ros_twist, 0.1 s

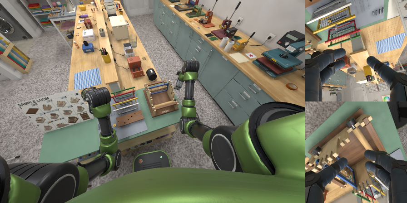R 593 -294 265, -7 22 -97, -92 36 14, 30, tips 0 -24 146, 12 23 147, -12 23 147. L 516 246 376, 57 4 -82, 21 96 19, 38, tips 0 28 146, 12 -27 147, -12 -27 147. Base. Camera 101 -12 899, 51 -9 -85, -17 -99 0

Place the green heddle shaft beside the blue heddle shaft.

right_twist: {linear: {x: 0.000, y: 0.000, z: 0.000}, angular: {x: 0.00, y: 0.00, z: 0.00}}
right_gripper: {position: 0.030}
right_thumb: {thumb_x: 0.000, thumb_y: 0.000, thumb_z: 0.000}
right_index: {index_x: 0.000, index_y: 0.000, index_z: 0.000}
right_middle: {middle_x: 0.000, middle_y: 0.000, middle_z: 0.000}
left_twist: {linear: {x: 0.137, y: -0.046, z: -0.107}, angular: {x: 0.09, y: 0.36, z: -0.52}}
left_gripper: {position: 0.025}
left_thumb: {thumb_x: 0.000, thumb_y: -0.010, thumb_z: 0.000}
left_index: {index_x: 0.000, index_y: 0.000, index_z: 0.000}
left_middle: {middle_x: 0.000, middle_y: 0.000, middle_z: 0.000}
cmd_vel: {linear: {x: 0.000, y: 0.000}, angular: {z: 0.00}}
